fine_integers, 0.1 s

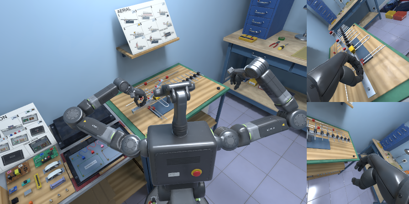R 355 -365 1125, 10 -1 -99, 99 -10 10, 28, tips 15 25 124, 24 68 125, 7 68 125, -10 40 66, -21 39 60. L 451 185 960, 0 1 -100, -50 86 1, 19, tips 14 -29 124, 24 -62 126, 6 -64 125, -10 -41 57, -21 -41 51. Base. Camera -435 109 1739, 75 -1 -66, -6 -100 -6
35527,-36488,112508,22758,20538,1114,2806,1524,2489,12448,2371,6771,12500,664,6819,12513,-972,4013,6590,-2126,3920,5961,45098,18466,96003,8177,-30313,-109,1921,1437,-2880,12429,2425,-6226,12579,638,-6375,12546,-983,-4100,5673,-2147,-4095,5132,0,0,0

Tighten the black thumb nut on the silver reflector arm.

35541,-36484,112526,22766,20545,1107,2777,1502,2474,12377,2369,6776,12498,662,6825,12510,-973,4014,6602,-2102,3922,6012,45104,18454,96002,1001,-31393,-137,468,1536,-4126,12080,2274,-5472,12329,592,-5772,12296,-1028,-4245,5578,-2122,-4126,5089,7,-1,2
